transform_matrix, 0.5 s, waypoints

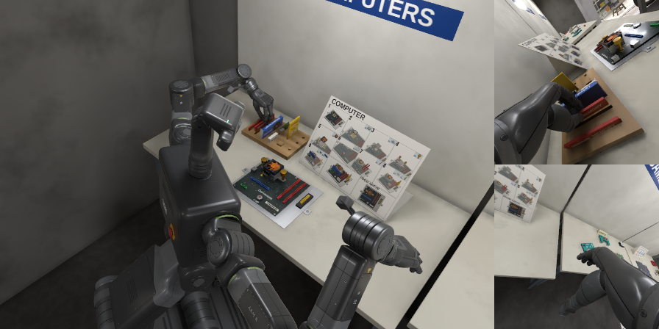R 340 -443 335, 0 0 -100, 100 0 0, 96, tips 15 -12 123, 21 106 124, 4 106 125, -13 107 122, -28 104 102. L 461 490 63, 11 -22 -97, -44 87 -24, 0, tips 15 -40 124, 24 -55 125, 6 -55 125, -10 -41 57, -21 -40 52. Base. Camera -128 -767 1110, 27 67 -69, 93 -37 1
right matrix: 0.000 1.000 -0.002 0.340 1.000 0.000 0.000 -0.443 0.000 -0.002 -1.000 0.335; gripper: 0.096; thumb: 0.015 -0.012 0.123; index: 0.021 0.106 0.124; middle: 0.004 0.106 0.125; ring: -0.013 0.107 0.122; little: -0.028 0.104 0.102
left matrix: -0.894 -0.435 0.107 0.461 -0.448 0.867 -0.219 0.490 0.003 -0.244 -0.970 0.063; gripper: 0.000; thumb: 0.015 -0.040 0.124; index: 0.024 -0.055 0.125; middle: 0.006 -0.055 0.125; ring: -0.010 -0.041 0.057; little: -0.021 -0.040 0.052
base: 0.000 0.000 0.000

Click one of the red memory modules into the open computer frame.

right matrix: 0.000 1.000 -0.001 0.340 1.000 0.000 0.001 -0.443 0.001 -0.001 -1.000 0.335
left matrix: -0.894 -0.435 0.107 0.461 -0.448 0.867 -0.219 0.490 0.003 -0.244 -0.970 0.084; thumb: 0.022 -0.085 0.094; index: 0.018 -0.030 0.112; middle: 0.004 -0.030 0.110; ring: -0.010 -0.042 0.057; little: -0.021 -0.041 0.052
